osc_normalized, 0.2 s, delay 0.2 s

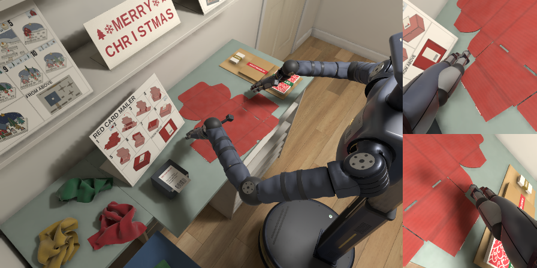R 491 -319 916, -21 4 -98, 96 -17 -21, 30, tips 55 104 74, 27 143 96, 4 154 102, -18 145 97, -40 124 85. L 631 114 914, -19 9 -98, -88 42 21, 30, tips 55 -104 74, 27 -144 96, 5 -154 102, -18 -145 97, -39 -121 88. Base. Camera 268 817 2033, 29 -53 -79, -88 -48 0

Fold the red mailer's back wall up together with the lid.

[-0.015, 0.003, -0.069, 0.000, 0.000, 0.000, 0.39, 0.000, 0.000, 0.000, 0.000, 0.000, 0.000, 0.000, 0.000, 0.000, 0.000, 0.000, 0.000, 0.000, 0.000, 0.000, -0.013, 0.005, -0.069, 0.000, 0.000, 0.000, 0.38, 0.000, 0.000, 0.000, 0.000, 0.000, 0.000, 0.000, 0.000, 0.000, 0.000, 0.000, 0.000, 0.000, 0.000, 0.000, 0.000, 0.000, 0.000]
